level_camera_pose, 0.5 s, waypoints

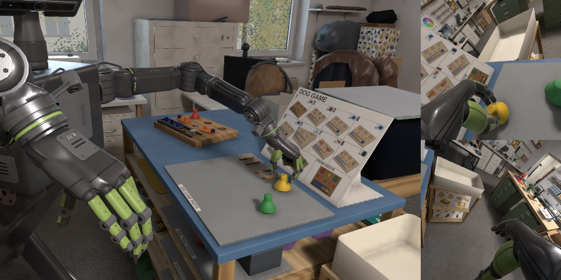R -130 269 365, 0 100 0, 97 0 -25, 96, tips 15 -12 123, 21 106 124, 4 106 125, -13 107 122, -28 104 102. L 246 472 927, 0 100 0, -96 0 27, 28, tips 15 -26 125, 24 -68 125, 6 -68 125, -10 -40 66, -21 -39 60. Base. Camera 526, 1 36 93, 100 -4 0
R467567341500600500597500475096t500500500i500500500m500500500r500500500l500500500 L562618482500600500404500527028t500500500i500500500m500500500r500500500l500500500 B500500500

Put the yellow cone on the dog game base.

L562618482500600500404500527001t500493499i500510500m500504499r500499500
